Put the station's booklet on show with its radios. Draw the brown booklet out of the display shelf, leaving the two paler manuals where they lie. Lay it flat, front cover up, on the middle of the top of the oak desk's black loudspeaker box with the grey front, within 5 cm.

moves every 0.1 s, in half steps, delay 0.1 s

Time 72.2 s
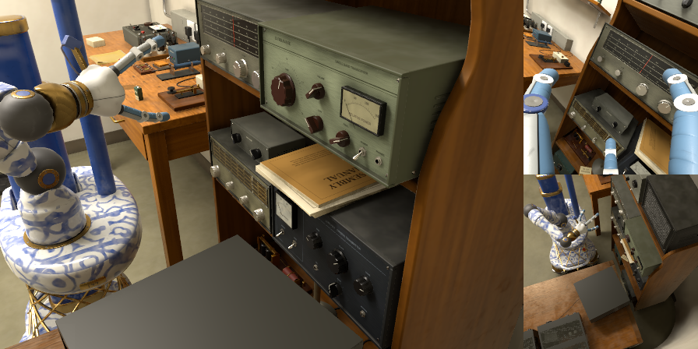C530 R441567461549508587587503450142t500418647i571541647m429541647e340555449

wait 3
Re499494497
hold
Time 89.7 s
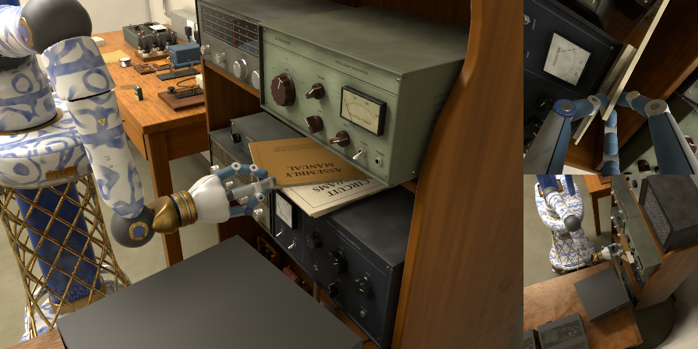C530 R496610437585500552500400500014t500486647i514508647m486508647e421534425

R500500500t500501500i499500500m505497500
Rt500500499m505496499
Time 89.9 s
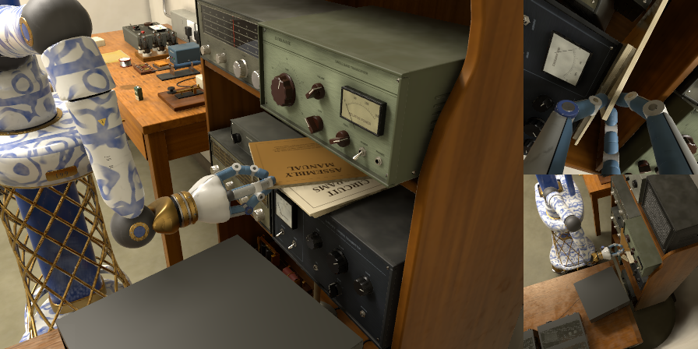C530 R496610437585500553500400500011t500487648i512507648m488508647e421534425

Ri501500499m506496499
Rm506495499
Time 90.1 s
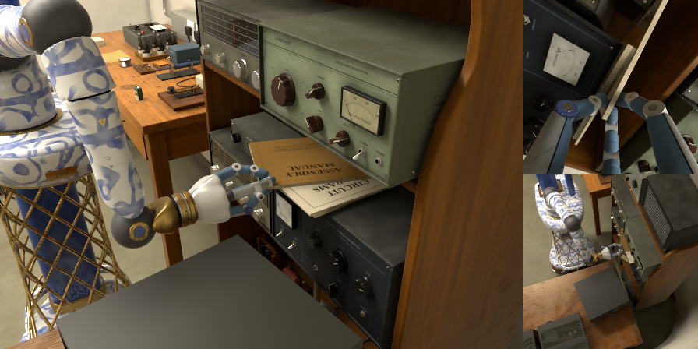C530 R496610437585500553500400500011t500486647i512508647m490507648e421534425

R500500500500498500500m506495499
Rt500512494i485491491m515490489
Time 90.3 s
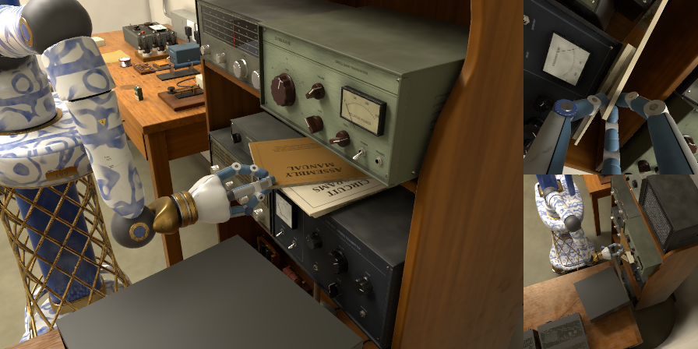C530 R496609437585500553500400500010t500486647i513508647m492506648e421534425

Rt500524486i472483479m528482475
Rt500531478i465479467m534478462
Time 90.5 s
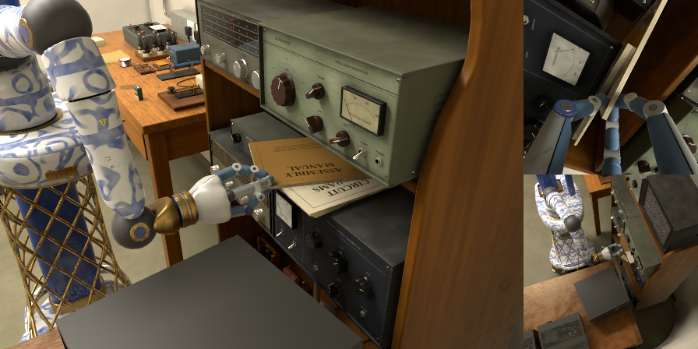C530 R496609437584500554500400500004t500488646i508506645m496506646e421534425

Ri469480471m531478466
Ri469480470
hold
R498500499
R496500495
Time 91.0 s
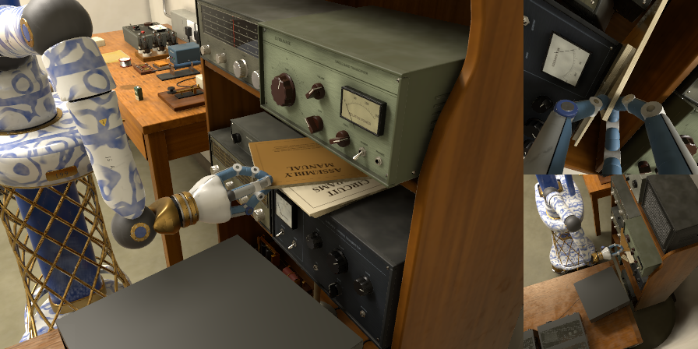C530 R496610437584500554500400500001t500489645i506506644m497505645e421534425

R490500489
R482500479
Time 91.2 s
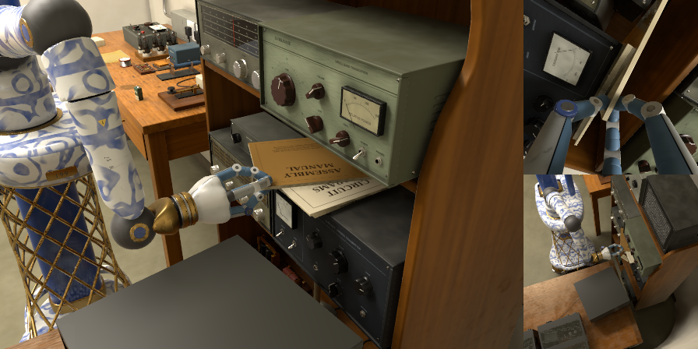C530 R495610436584500554500400500001t500489645i506506644m497505645e421534425

R473500471
R469500463
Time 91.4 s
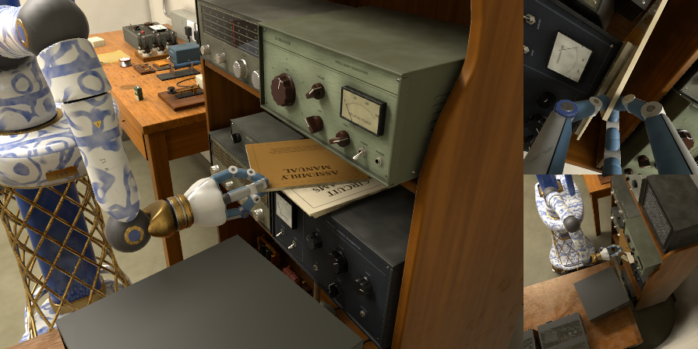C530 R493610434584500554500400500001t500489645i506506644m497505645e420534424

R467500462
R469500463
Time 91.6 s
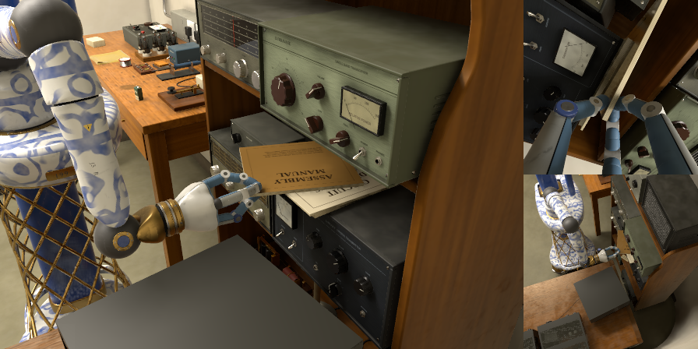C530 R490610430584500554500400500001t500489645i506506644m497505645e419534422

R473500468
R480500475m530477467
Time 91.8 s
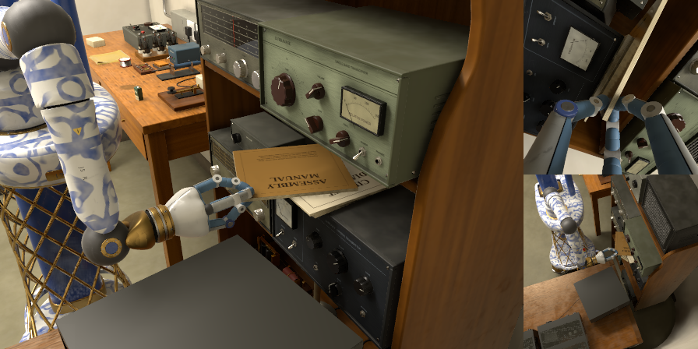C530 R487610426584500554500400500001t500489645i506506644m497505645e417535420

R488500485m532478465
R494500494
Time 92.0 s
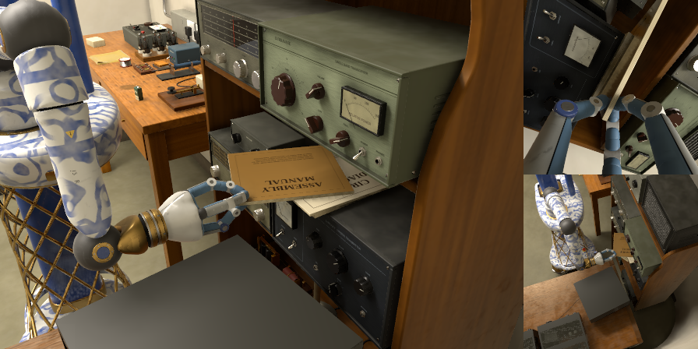C530 R485610424584500554501400500001t500489645i506506644m497505645e415535419

hold
hold
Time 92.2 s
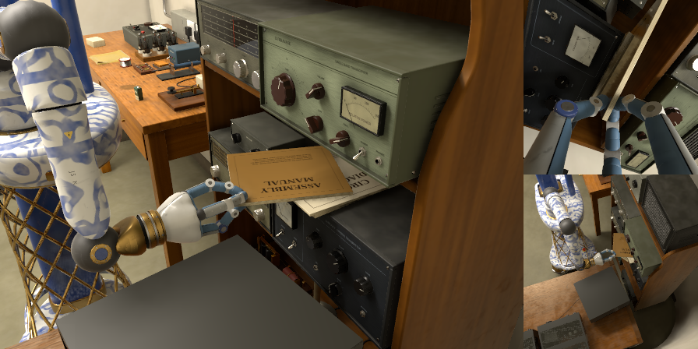C530 R484610423584500554500400500001t500489645i506506644m497505645e415535419

hold
Rt500516491i482489487m518487485
Rt500499500i499500500m501500500
Ri501500500m499500500
R500500500500498500500t500499500i501501500m499500500
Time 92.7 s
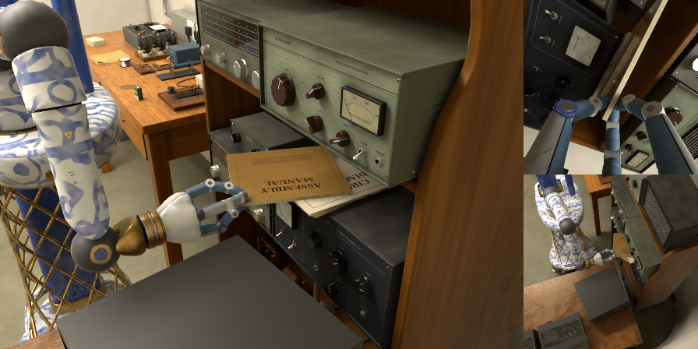C530 R484610423584500554500400500004t500487646i507506645m495506646e415535419

Rt500499499i501500499m499500499
Rt500498499i502501499m498501499
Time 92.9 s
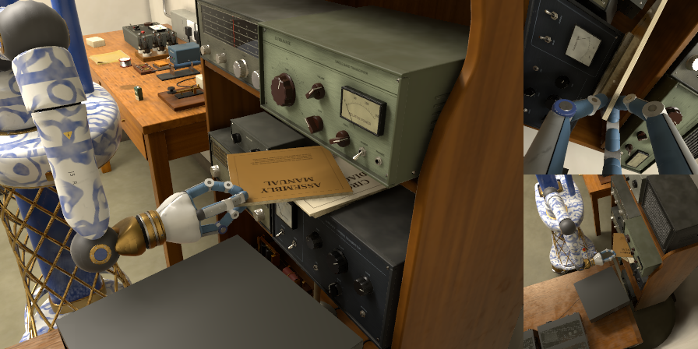C530 R484610423584500554500400500006t500486646i508507645m495507647e415536419

R500498507500504500500t500491500i508504501m487505500
R501500517500508500500t500489501i510504502m483506500
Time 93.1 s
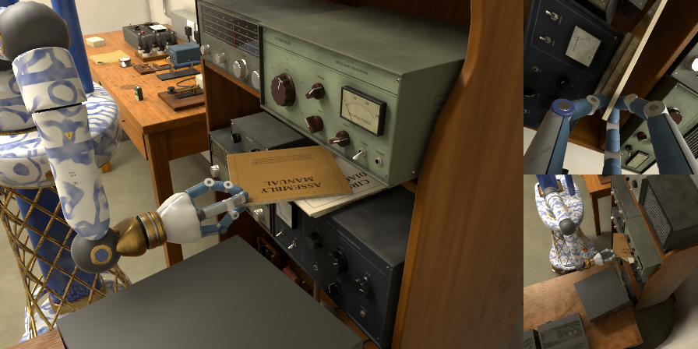C530 R484610423584500554500400500008t500485645i509508644m494507646e415536419

R504500534498516499500t500493501i511504502m484505500
R507500548500524500500i506502501m493502500
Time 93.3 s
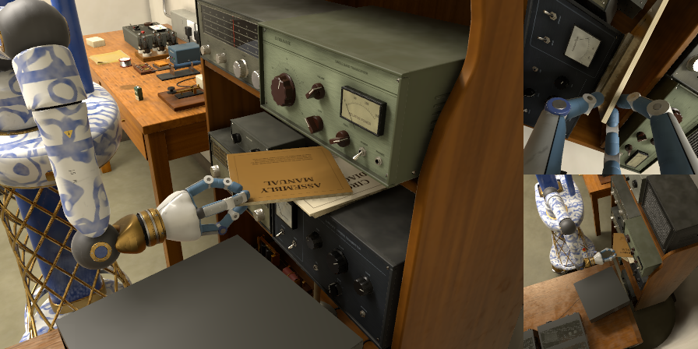C530 R484610425586500552500400500022t500479646i514510645m485510646e415534419

R507498556500530500500m499500501
R507498559500530500500e514480519
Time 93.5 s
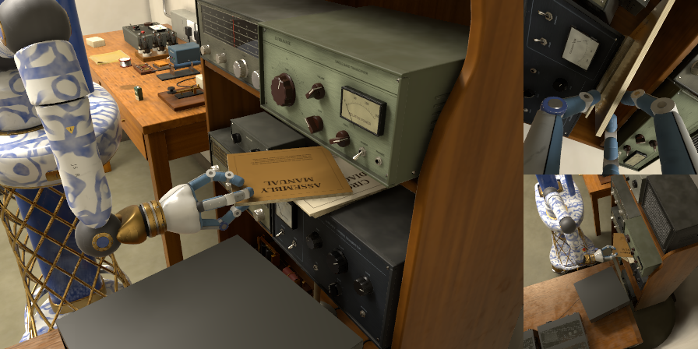C530 R485610430590500544500400500032t500476646i520512646m478513646e416532420

R507498559500530500500e517490518
R506500554500526500500e516496515
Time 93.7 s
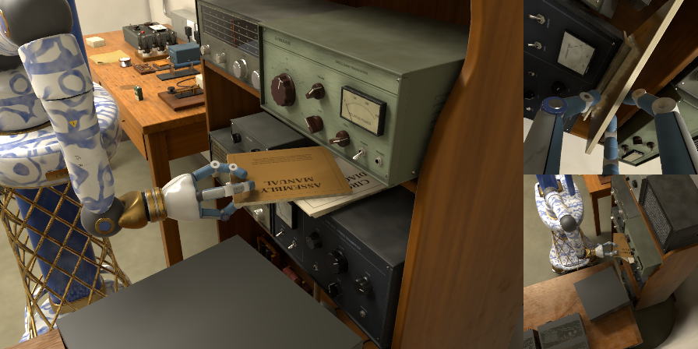C530 R486609435594500533500400500032t500476646i520512646m479512647e417529422

R505500541500520500500
R503500525500512500500
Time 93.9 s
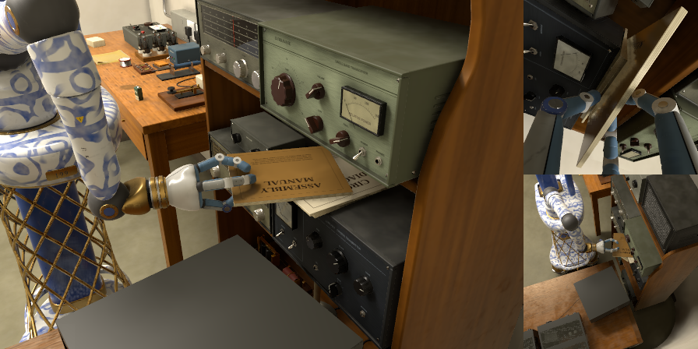C530 R487609441597500523499400500032t500476646i520512646m479512647e419529424

hold
hold
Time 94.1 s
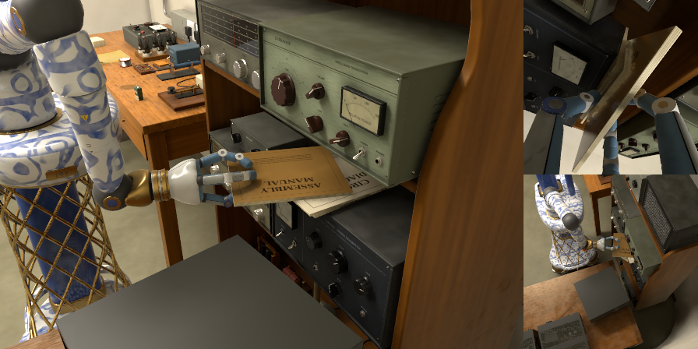C530 R488609444598500518499400500031t500476646i520512646m479512647e420529425

R500500500
hold
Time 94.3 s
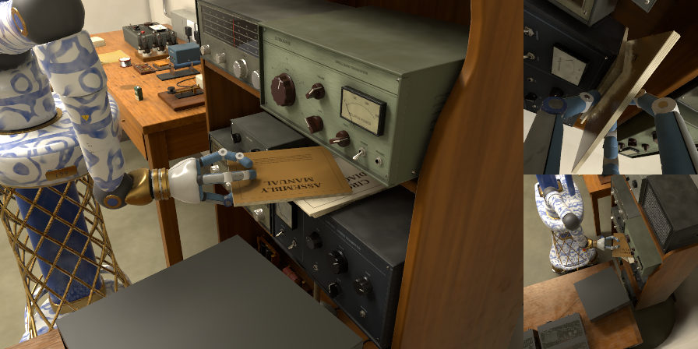C530 R488609444598499518499400500031t500476646i520512646m479512647e420529425

Rt500502500i499499500m503498500
R502500501500502500500t500505500i497498500m505497500
R504500500
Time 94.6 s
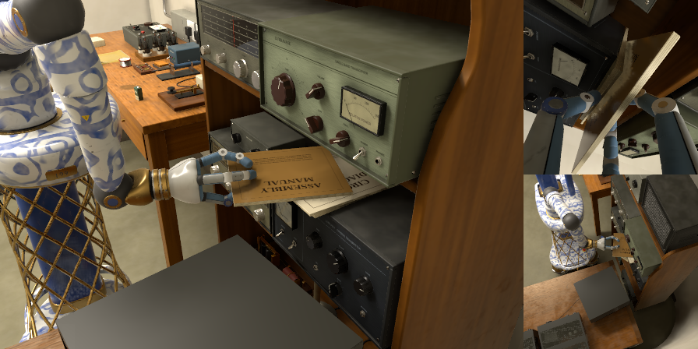C530 R488609444598499518499400500030t500477646i520512646m480511647e420529425

R504500500502502501500t500505500i497498500m505497499
R503500502502502501500t500505500i497498500m505497499
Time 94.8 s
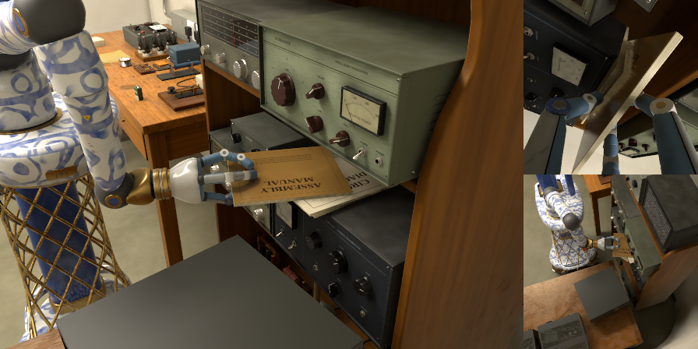C530 R488609444599500517499400500023t500481646i518510646m483510647e420529425

Ri497498500m505497500
R502500501t500505500i497498500
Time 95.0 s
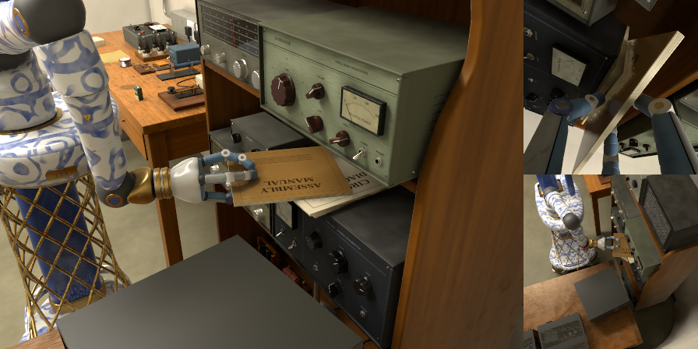C530 R489609444599500516500400500018t500484646i516509646m486508646e420529425

Rt500505500i496498500m504497500
Rt500505500i496498500m505496499
